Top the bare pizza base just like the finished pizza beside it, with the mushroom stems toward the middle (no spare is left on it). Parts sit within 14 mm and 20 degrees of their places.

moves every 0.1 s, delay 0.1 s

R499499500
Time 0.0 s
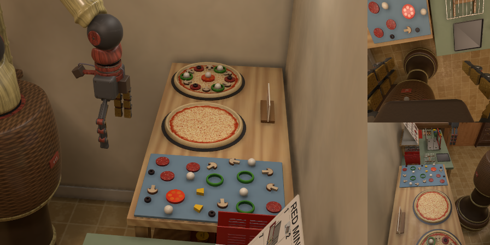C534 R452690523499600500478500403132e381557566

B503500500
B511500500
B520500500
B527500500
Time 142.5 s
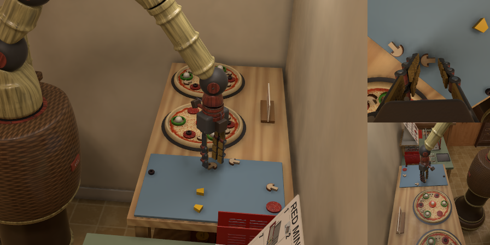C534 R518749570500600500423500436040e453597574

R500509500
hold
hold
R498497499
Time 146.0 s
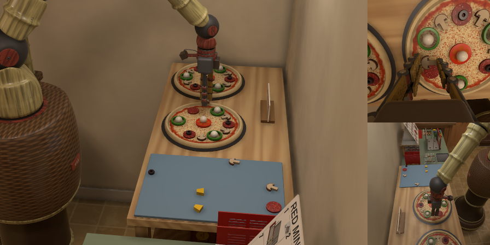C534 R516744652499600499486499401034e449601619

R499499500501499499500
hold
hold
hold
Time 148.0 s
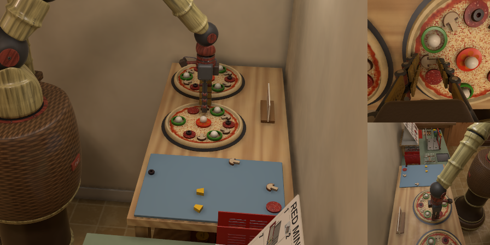C534 R516749653500600500492500400040e450604620

R512471469500492500500
R518480455500489500500
R521490449500487500500
R522497447500486500500
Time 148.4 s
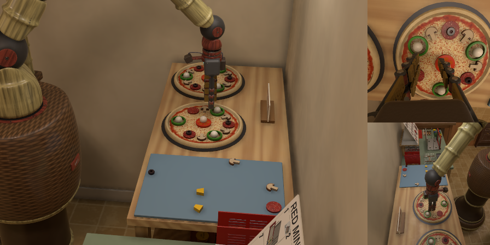C534 R521739642500600500501500400040e449598612

R522498447499485500500
R521498446499485500500
R521498446499485499500
R521498446499485499500
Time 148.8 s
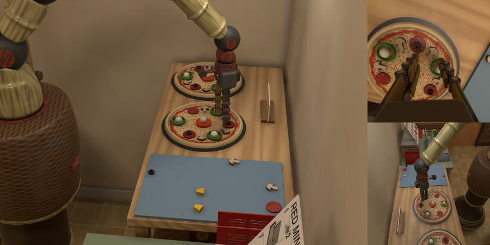C534 R532739617499600500525501403040e455599601

R520498447499485499500
R521498447499485499500
R521498447499485500500
R522497446499485500500
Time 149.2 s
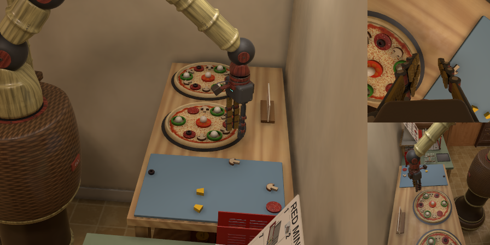C534 R540739597500600500544500410040e459602589

R521498446500486500500
R521498447500486499500
R521499447499485499500
R521499447499485499500
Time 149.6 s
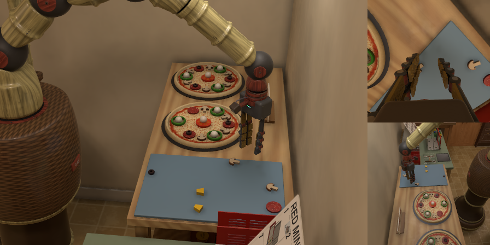C534 R550739575499600501562501421040e464608577

R520501447499485499500
R520507449499485499500
R517514455499486499500
R511520469500487499500
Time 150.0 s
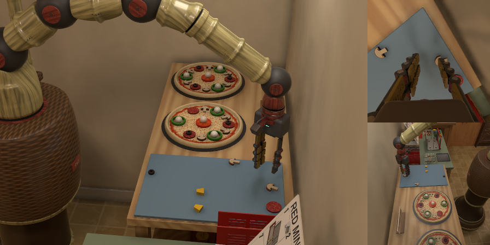C534 R560741550499600500579501439040e469617566

R506521484500489499500
R501514495499493499500
hold
hold
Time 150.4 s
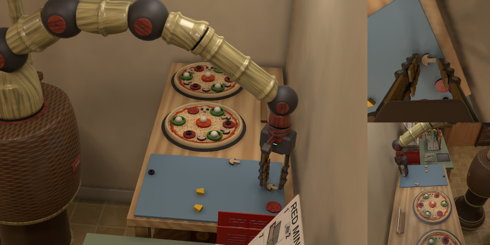C534 R563749544500600500587500451040e472627561

hold
hold
hold
R499505500500501500504
